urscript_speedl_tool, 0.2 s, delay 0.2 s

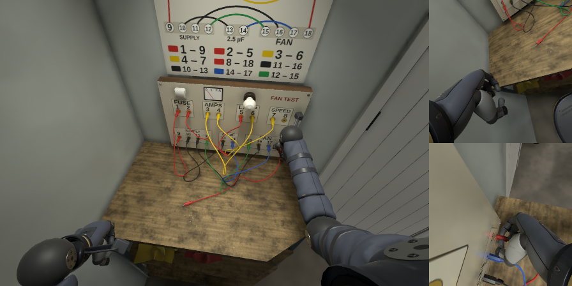R 284 637 578, -35 73 58, 83 53 -17, 0, tips 15 36 106, 18 57 108, 7 45 63, -10 43 56, -22 42 51. L -280 568 155, -1 99 -15, 21 -14 -97, 7, tips 17 -31 106, 18 -63 108, 6 -43 74, -10 -41 66, -22 -39 59. Base. Head -18 46. Camera 728, 0 71 70, 100 0 0

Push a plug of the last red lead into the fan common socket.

speedl(in_tool([0.015, -0.001, 0.010, -0.01, 0.07, 0.00]), a=5) # right
rq_move(255) # right
set_thumb([0.000, 0.000, 0.000]) # right
set_index([0.000, 0.000, 0.000]) # right
set_middle([0.000, 0.000, 0.000]) # right
set_ring([0.000, 0.000, 0.000]) # right
set_little([0.000, 0.000, 0.000]) # right
speedl(in_tool([0.000, 0.000, 0.000, 0.00, 0.00, 0.00]), a=5) # left
rq_move(236) # left
set_thumb([0.000, 0.000, 0.000]) # left
set_index([0.000, 0.000, 0.000]) # left
set_middle([0.000, 0.000, 0.000]) # left
set_ring([0.000, 0.000, 0.000]) # left
set_little([0.000, 0.000, 0.000]) # left
set_base([0.000, 0.000, 0.00])
set_head([0.00, 0.00])
